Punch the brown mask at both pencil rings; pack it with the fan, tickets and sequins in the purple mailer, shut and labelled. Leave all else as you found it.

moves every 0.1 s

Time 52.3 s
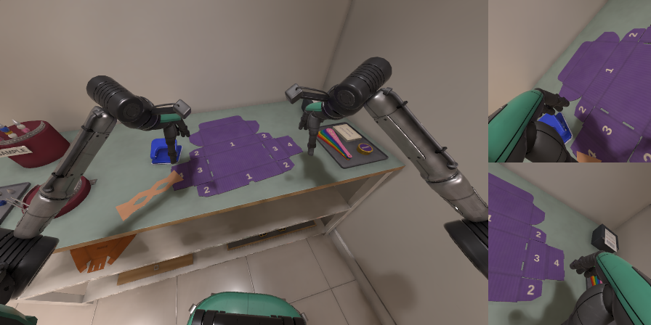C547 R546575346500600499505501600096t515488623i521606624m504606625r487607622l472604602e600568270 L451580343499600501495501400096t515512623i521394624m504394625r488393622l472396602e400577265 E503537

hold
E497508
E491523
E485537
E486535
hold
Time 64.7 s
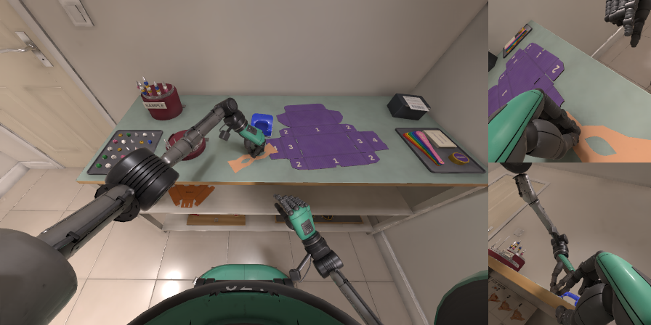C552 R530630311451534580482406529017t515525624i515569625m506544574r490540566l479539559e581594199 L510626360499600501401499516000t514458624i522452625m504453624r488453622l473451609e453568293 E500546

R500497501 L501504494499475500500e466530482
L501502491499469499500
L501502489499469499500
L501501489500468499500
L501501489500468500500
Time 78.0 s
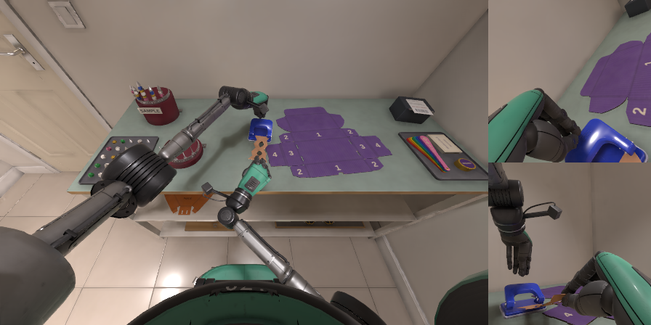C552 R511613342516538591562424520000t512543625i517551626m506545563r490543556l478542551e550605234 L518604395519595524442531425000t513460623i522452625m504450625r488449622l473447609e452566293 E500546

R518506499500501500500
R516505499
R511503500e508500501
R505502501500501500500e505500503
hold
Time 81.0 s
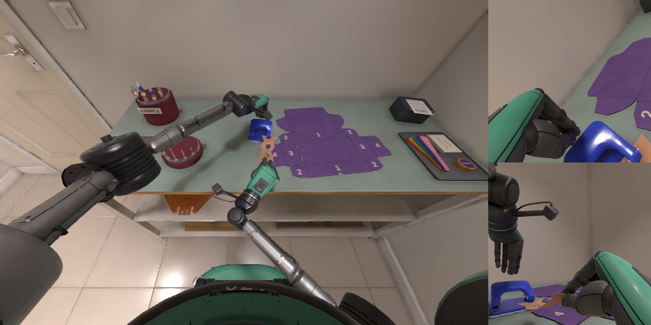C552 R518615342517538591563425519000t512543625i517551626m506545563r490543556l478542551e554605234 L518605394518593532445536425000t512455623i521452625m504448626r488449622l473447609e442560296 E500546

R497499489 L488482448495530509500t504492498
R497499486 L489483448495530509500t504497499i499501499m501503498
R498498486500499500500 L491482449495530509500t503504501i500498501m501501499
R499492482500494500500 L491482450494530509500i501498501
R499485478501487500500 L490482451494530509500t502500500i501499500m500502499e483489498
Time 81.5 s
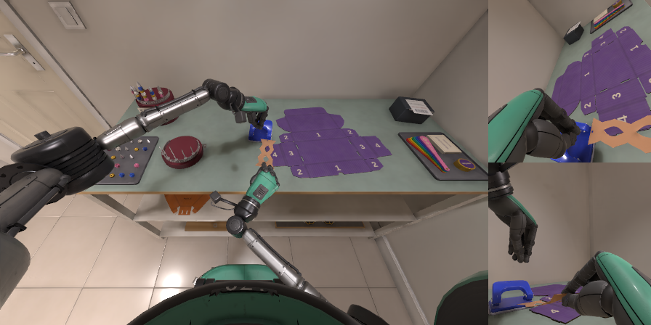C552 R517614335514538591562424522000t512543625i517551626m506545563r490543556l478542551e557605228 L513596367514598515410519461000t512456623i522450626m504448626r488449622l473447609e424556294 E500546

R501484481502482499500 L490481450495530509500e487488500
R502486488502479499500 L490482450495530509500e491489500
R503488493502477499500 L491482450494530509500e495490501
R503489495502476499500 L491483454494528508500e498490502
R503490496502476499500 L494489470496518505500t501501500i500501500
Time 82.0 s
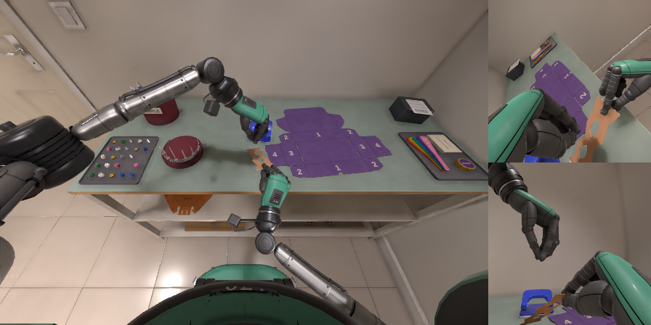C552 R517607329484535592550423539000t511543625i517551626m506545563r490543556l478542551e581600223 L508588344503600503400503506000t513455623i522449625m504448626r488449622l473447609e418550294 E500546

R502489496502477499500
R502490496502477499500 L500499498499502501500
R503490497502477499500
R503489497502476499500
R502490497502478499500
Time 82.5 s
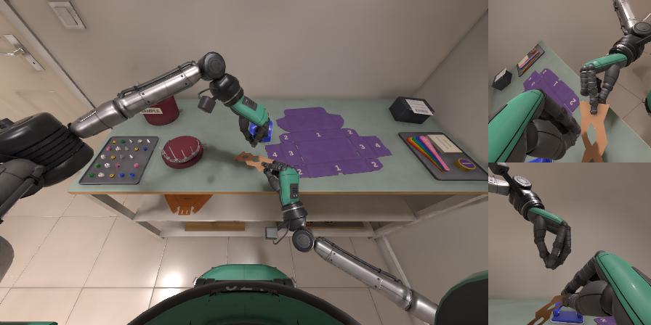C552 R517602327448533578529420553000t511543625i517551625m506545563r490543556l478542551e604587228 L507587339500600500401500517000t513456622i522450626m504448626r488449622l473447609e419549295 E500546

R501494498501486499500
hold
hold
hold
hold
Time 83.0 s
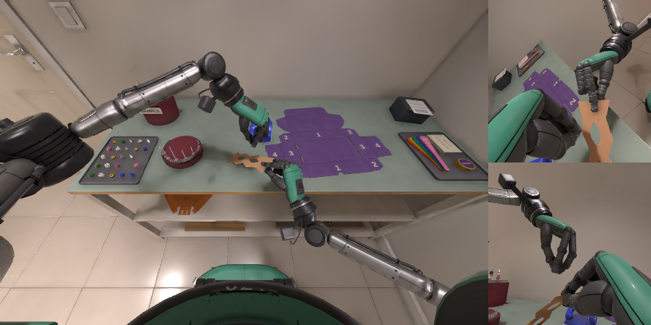C552 R517600326436533569519420556000t510543625i517550625m506545563r490543556l478542551e609583231 L507587339500600500401500517000t513456622i522450626m504448626r488449622l473447609e419550295 E500546

hold
hold
L500499499
hold
hold
hold
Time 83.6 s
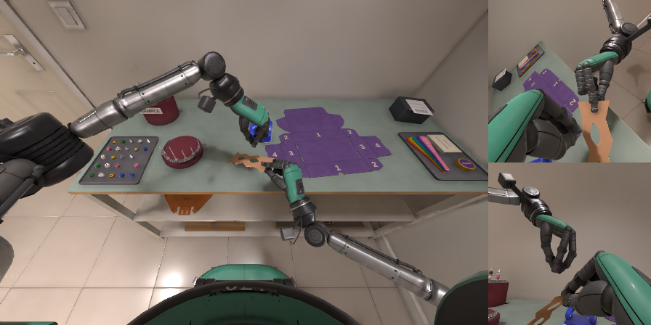C552 R517600326436533569519419556000t510543625i517550625m506545563r490543556l478542551e609583231 L507587338500600500401500517000t513456622i522450626m504448626r488449622l473447609e419549295 E500546

B496500500
B485499500
B475498499
B473498499
B483499500
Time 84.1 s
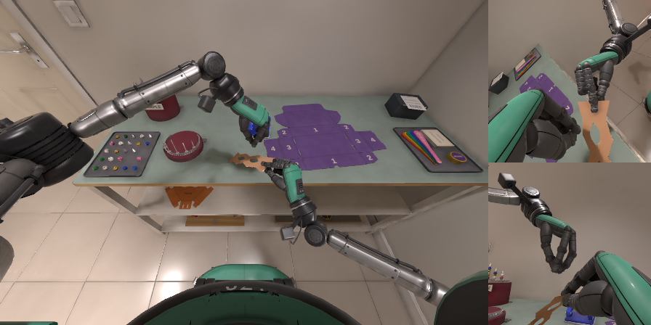C552 R517599326436533569519419556000t510543625i517550625m506545563r490543556l478542551e609583234 L507586339500600500401500517000t513456622i522450626m504448626r488449622l473447609e418550297 E500546

hold
hold
hold
hold
hold
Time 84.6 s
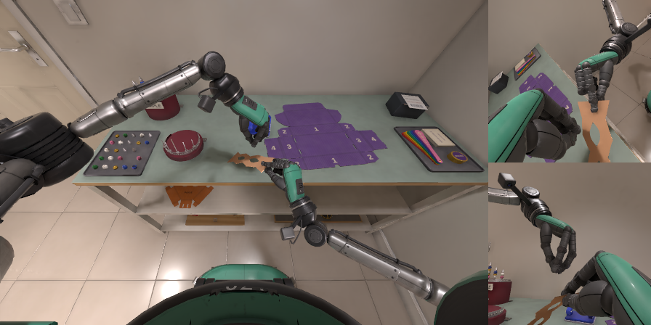C552 R517600326436533569519420556000t510543625i517550625m506545563r490543556l478542551e609583230 L507587338500600500401500517000t513456622i522450626m504448626r488449622l473447609e419549294 E500546

hold
Lt501501500
hold
hold
Lm500502499
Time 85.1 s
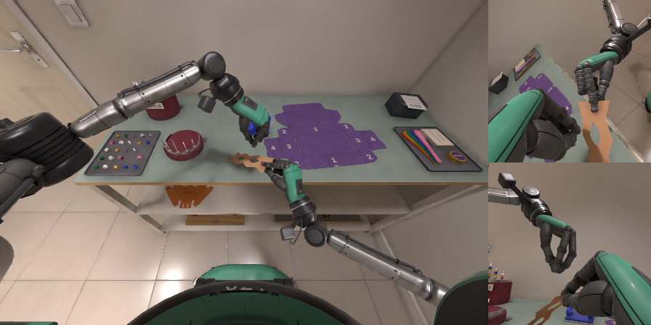C552 R517600326436533569519420556000t510543625i517550625m506545563r490543556l478542551e609583231 L507587338500600500401500517000t513456622i522450626m504448626r488449622l473447609e419549294 E500546

R500500499 L500500499
R503511496497503502500 L500508499500507500500
R508526493494506505500 L500518500500514500500
R510535491493507506500 L500524500500519500500
R509536491494506505500 L500526500500520500500
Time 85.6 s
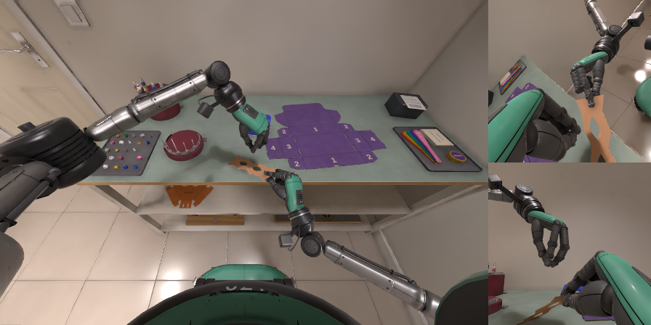C552 R520611323439534571529426560000t511543625i517550625m506545563r490543556l478542551e607585228 L507594338500600500407500537000t513456622i522450626m503449626r488449622l473447609e423552295 E500546

R508536492496505504500 L500526500500520500500
R506537493 L499525501501520500500
R504529495 L499525500500520500500m501502499
R501519498499500500500 L500525500500519500500
R500513499 L500525500500519500500
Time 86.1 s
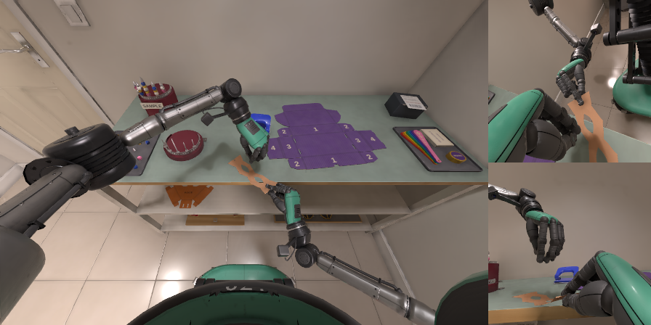C552 R522625321440535572533428561000t511543625i517550625m506545563r490543556l478542551e603588226 L507607339500600500424500565000t513456622i522450626m504449626r488449622l473447609e434556297 E500546

R500511499 L500525500501520500500
R500507499 L500525500501520499500
L500524500500519500500
L500517500500513500500
hold
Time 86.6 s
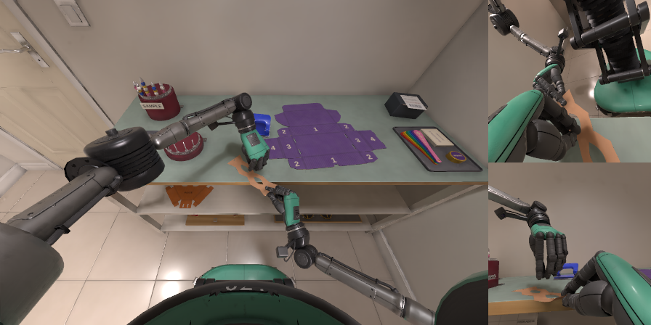C552 R522628320440535572533428562000t511543625i517550625m506545563r490543556l478542551e601589226 L506619339500600500449500586000t513456622i522450626m504449626r488449622l473447609e448558297 E500546

hold
hold
Lm500502499
L500501500
Rt506514495i502487494m500499502r500500501l500500501 L499510499
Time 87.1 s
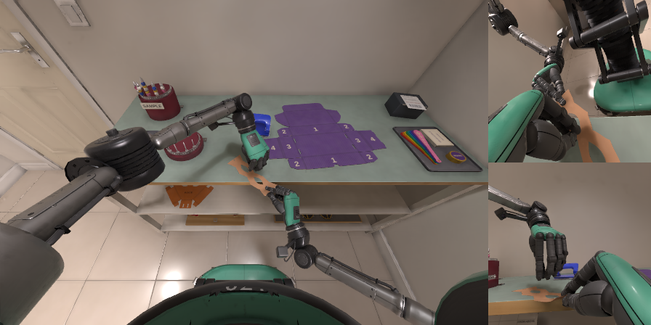C552 R522628320441535572533428562000t511543625i517550625m506545563r490543556l478542551e602589227 L506619339500600500449500586000t513456622i522450626m504449626r488449622l473447609e448558297 E500546

Rt505498499i500503499m500499507r500499504l501498505 L499521497
R501501499t505484500i498518501m500499507r500498508l501497506 L499521498
R503502497t505481500i498519500m500500506r500499505l501498506 L499514499
R509502490t503483500i498516500m500500506 L500507500t501500500i500502499m500504499r500502500l500501500
R516502482t500493499i499505499m500499504r500500502l500500503 Lt502495499i499505498m500505499r500504500l500504500e500498500
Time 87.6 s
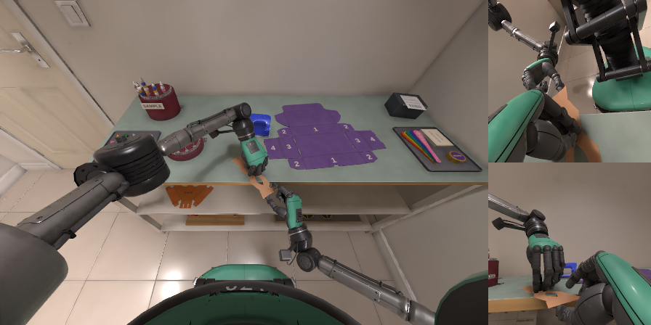C552 R525629318441535572533428562018t516524625i515570625m506544573r490541563l479539558e603588226 L506626338501600500449500586000t513457622i522451625m504450625r488450622l473447609e450561297 E500546

R521501477t500498500m500500502 L496504500500489501500t503488496i499508497m500506498
R522500476i500499500m500500501r500500502 L491504501500475501500t503485495i498509497m501506498
R513500484504498495500r500500502e513487499 L487504501500467501500
R501500494508497490500r500499501 L486503501500466500500t503487495
R495500501510497487500 L487504501499466500500t504487495i498508496e455507487
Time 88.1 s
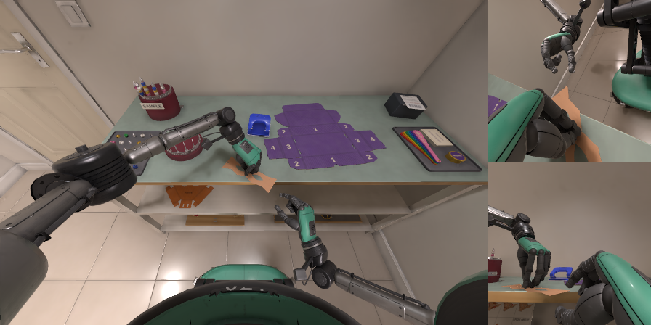C552 R532629310442535573524421557018t515524625i515570625m506543574r490540566l479539560e610582224 L502626338500600501416500554000t513455622i522453625m504450626r488453622l473451609e433564294 E500546

R494501501510497486500 L488504501499465500500e458504486
R495500501511497486500 L489504500499465501500
R495500501511496486500 L491504499499465501500t504486495i498507497
R494500501511496486500 L493504500499465500500
R495501501511497485500 L494504500499466500500
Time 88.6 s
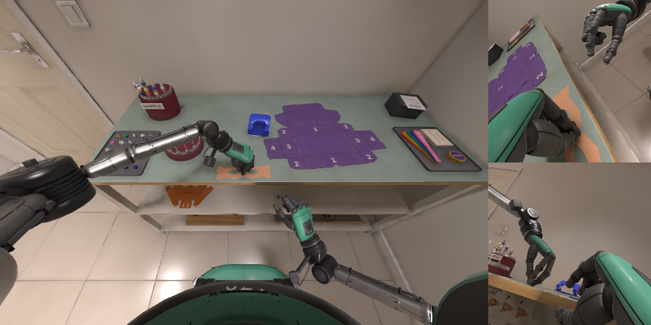C552 R529630310446535577501409542018t515524625i515570625m506543574r490540566l479539560e609583226 L499626339500600501400500501000t512455623i521454624m504450626r488453622l473451609e414565286 E500546

R495500502511497486500 L495504500499466500500
R495500501510497486500 L497504500499465500500
R496501501507497491500 L499504500499465501500
L500505499499466501500
L502505499499466501500
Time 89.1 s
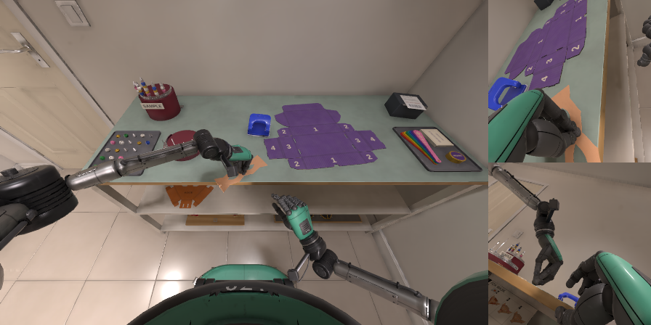C552 R528630311449534579482406528018t515524625i515570625m506543574r490540566l479539560e609583228 L498626339500600500421500438000t512455623i521454624m504450626r488453622l473451609e407566281 E500546

R500499500499500500500 L504504500499465500500
L506504500499465500500
R500500500 L508504500500465500500e520518500
L510504500500465501500e525517502
L512504500499465501500e531517503
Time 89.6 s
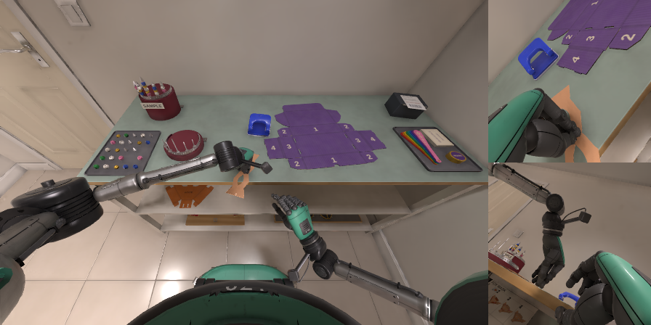C552 R528630311449534579482406529018t515524625i515570625m506543574r490540566l479539560e609583228 L502626340500600501466501406000t512455623i521454624m504451626r488453622l473451609e415574281 E500546

L513504500499466500500e536516503
L513504500499466500500e539515503
L513504501500465500500e542513503
L513504501500466501500m500506497e544510503
R498500505 L510500500500477501500
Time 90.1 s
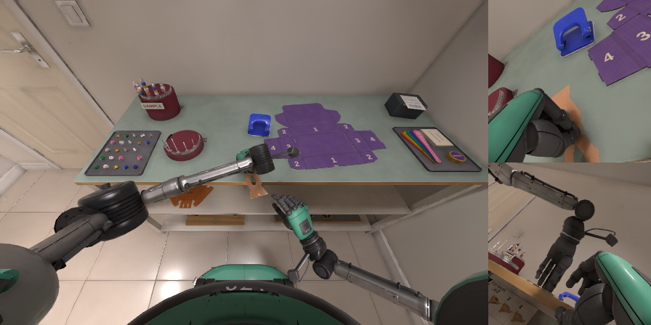C552 R528630311449534579482406529018t515524625i515570625m506543574r490540566l479539560e609583228 L508626341500600501527501404000t512455623i521454624m504451626r488453622l473451609e435581283 E500546

R494500510 L505493500500490500500
R491499513 L501474508501501499500
R491499513 L502454518503509499500
R492500513 L503459533506519499500
R492501513 L505476548509526498500e485479513
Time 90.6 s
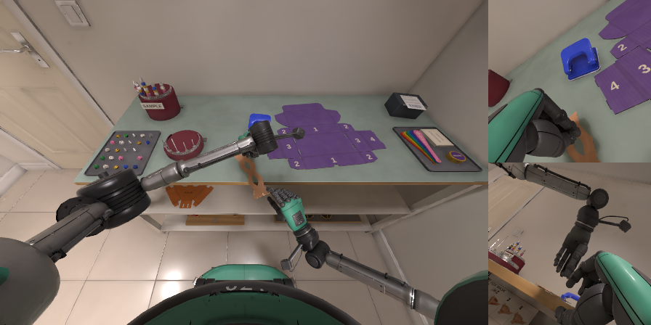C552 R523630317449534579482406529018t515524625i515570625m506543574r490540566l479539560e606586230 L510611351501600506517506402000t512454623i521454624m503450626r488453622l473451609e437576287 E500546

R494500509 L505488556510530498500t503502501i500497501m501500499r500496500l500496500e485480512
L505491558510532498500t502504501i500496501m500499499e489482510
R500500500 L505492558510532498500e495483509
L505492557511531497500t502501500i501498500e502481511
L505492551510528497500t502499499m500501499
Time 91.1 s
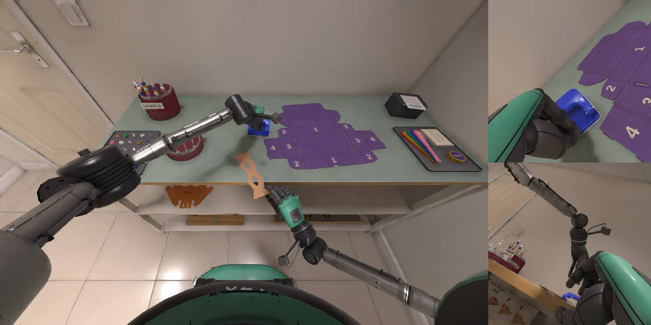C552 R522630319449534579482406529018t515524625i515570625m506543574r490540566l479539560e604587231 L513606381511597519462522410000t512457623i522452625m503448626r488449622l473447609e434566293 E500546

L503494543509523497500i501498500m500502499
L503495538508520497500
L502496528506514498500
L500497514
hold
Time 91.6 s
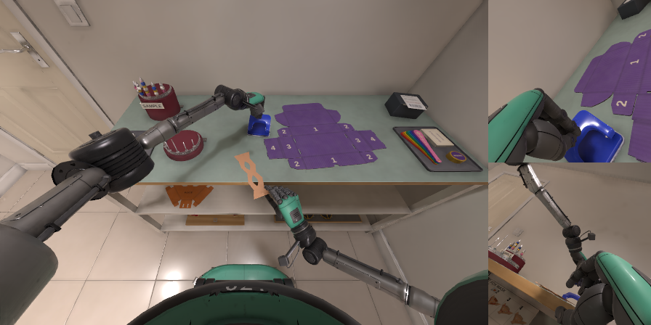C552 R522630319449534579482406529018t515524625i515570625m506543574r490540566l479539560e604587231 L515604395519595524442530425000t512457622i522453625m503449625r488449622l473447609e442559297 E500546

L499500500m501502500
Lt501499500i501497501
L500500500500501500500
R499500500500501500500t500504500i500497500
R494500501501504500500t500506500i500496500
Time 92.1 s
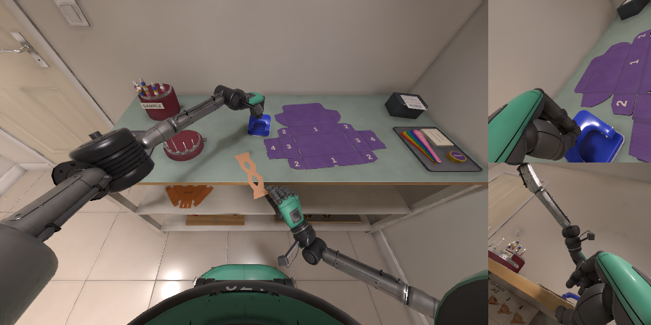C552 R522630319450534580482406529015t515526625i515568625m507543574r490540566l479539560e604587231 L515604395519595524441531425000t512457623i523452625m504449626r488449622l473447609e442559297 E500546

R488499501500506500500i500496500
R485499501500507500500t500505500i500496500
R487499501500506499500t500505500i500496500
R492500501500504499500t499505500i500496500e493505499
Rt499505500i500495500
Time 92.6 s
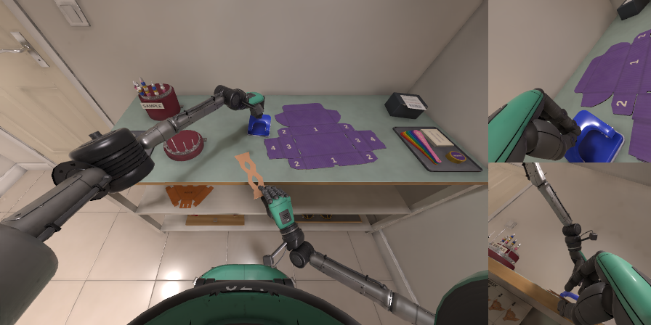C552 R516629320458534584484406530004t515534625i515562625m506543574r490540566l479539560e598592229 L515604395519595524441531425000t512457623i523452625m504449626r488449622l473447609e442559297 E500546

Rt500505500i501495500
Rt500505500i500495500
Rt500505500i500495500
Rt500505500i501495500
Rt500506500i501495500
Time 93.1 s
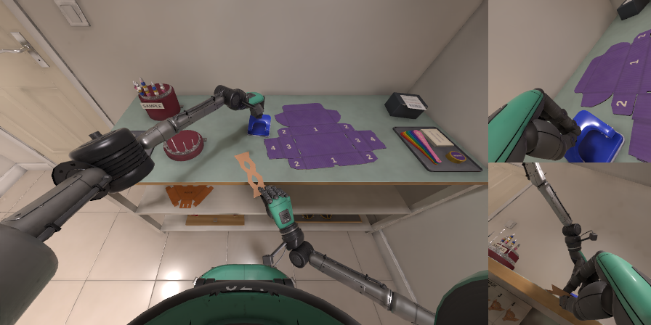C552 R516629320458534584484406531000t515541625i516555626m506543574r490540566l479539560e598592229 L515604395519595524441531425000t512457623i523452625m504449626r488449622l473447609e442559297 E500546

Rt500506500i501495500
Rt500506499i501493498
Ri501492498
Rt500510497i501490497m500500499l500500499
Rt501518494i502484494m500500497r500501498l500500498
Rt502524491i504478491r500500497l501500497
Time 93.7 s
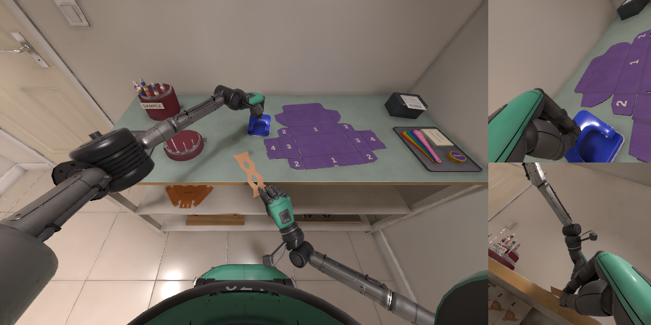C552 R516630320458534584484406531000t515541626i516554626m506544573r490540565l479539559e598592229 L515604395519595524441531425000t512457623i523452625m504449626r488449622l473447609e442559297 E500546

Rm500500497r500500497
Rm500500497r500500497l501501497 Li501497501
Rm500500497r500500497
Rm500500497r500500497l500500498
R500499500m500500497r500500497l500500498 Lt500500499
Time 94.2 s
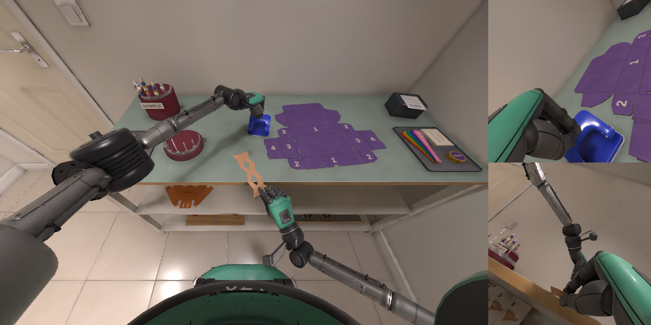C552 R516630320458534584484406531000t515541626i516554626m507544568r491540560l479540555e598592229 L515604395519595524441531425000t512457623i523450626m504449626r488449622l473447609e442559297 E500546

R500484500m500500497l500500498 Li500499500
R500462501500501500500m500500497r500501498l500501498
R498452506500507500500m500500497r499501498l500501498 Lt500499500i500499500
R494455513499515500500m500501498 Lm500501499
R492464519499520500500m500501498r499501499l500501499e467520481
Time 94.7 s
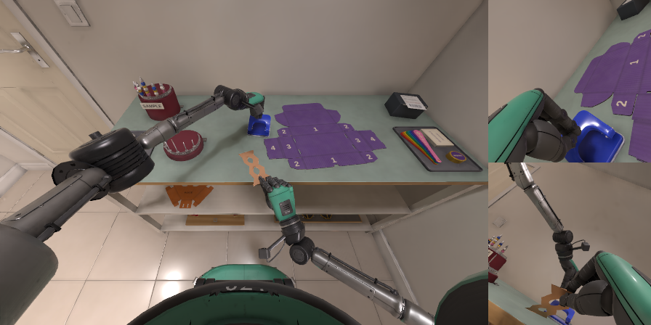C552 R515613322467535587488406533000t515541626i516553626m507544564r490541557l479541552e598592223 L515604395519595524441531425000t512458623i523452625m504449626r488449622l473447609e442559297 E500546

R491474521499522500500e455524485
R491481521498523500500r500502499l500501499e446524489
R492484521498523500500 L500500500
R491484521498522499500
R490484521498522499500e447512513
